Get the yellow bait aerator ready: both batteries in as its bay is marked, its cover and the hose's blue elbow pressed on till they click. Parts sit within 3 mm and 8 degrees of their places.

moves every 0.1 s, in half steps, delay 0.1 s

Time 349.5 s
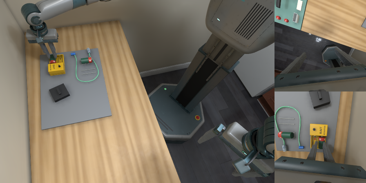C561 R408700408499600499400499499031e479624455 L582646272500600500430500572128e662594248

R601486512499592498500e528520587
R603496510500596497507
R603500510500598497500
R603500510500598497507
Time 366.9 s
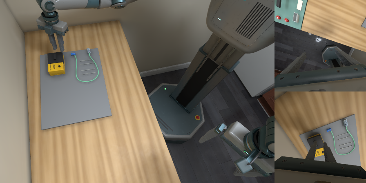C561 R416696415491598484589501455025e495646467 L582646272500600500430500571128e662594248

R545504534477590500500e578578521
R539504528478582501500e585598456
R531506524480574500500e587608392
R528512521483568500500e582602353
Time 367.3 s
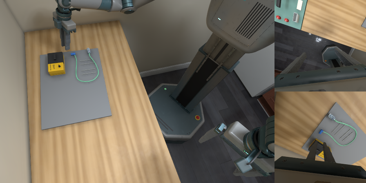C561 R422696420480595477557492418025e510662464 L582646272500600500430500571128e662594248

R527528520489556498500e570576367
R527542520493542498500e558552401
R521552514496524498500e543532430
R512554509e531522444
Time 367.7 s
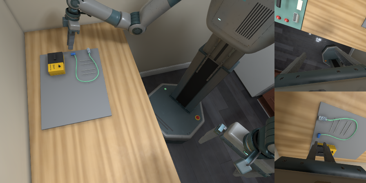C561 R426701423475594477534486407025e521673446 L582646272500600500430500571128e662594248

R505542504e517512460
hold
hold
hold
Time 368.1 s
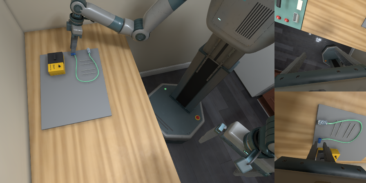C561 R427708424475594477531485406025e523675441 L582646272500600500430500571128e662594248

hold
hold
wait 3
R500498500
hold
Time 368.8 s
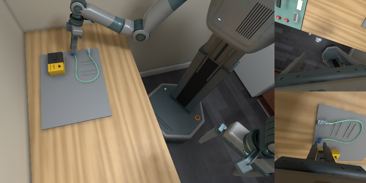C561 R427708424475594477531486406025e523675441 L582646272500600500430500571128e662594248

hold
hold
R501516502e504502482
R501532502501502502500e509504466
R503546500e512506453
